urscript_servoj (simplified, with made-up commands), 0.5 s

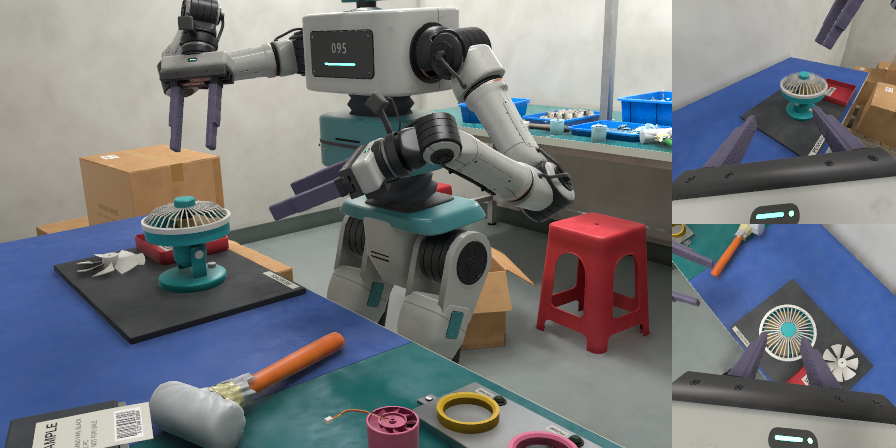R joints 82 22 -62 103 -108 93 38, 500 3 261, 34 32 -88, 62 -78 -5, 58. L joints -1 40 19 113 -84 73 -42, 468 254 192, 52 -77 -38, -80 -59 10, 98. Torso joints 368. Base. Camera 1099 1180 463, -59 -76 -27, -78 62 -5
right: servoj([1.4288, 0.3855, -1.0815, 1.8046, -1.8785, 1.6155, 0.6546])
right: rq_move(139)
left: servoj([-0.0194, 0.6921, 0.3373, 1.9803, -1.4646, 1.2783, -0.7279])
left: rq_move(60)
set_torso([0.368])
set_base([0.000, 0.000, 0.0000])

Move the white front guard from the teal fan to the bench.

right: servoj([1.4014, 0.2772, -1.2024, 1.6833, -2.0838, 1.5613, 0.7930])
left: servoj([0.2663, 0.4670, -0.0009, 1.5254, -1.3714, 1.3654, -1.2702])
left: rq_move(70)
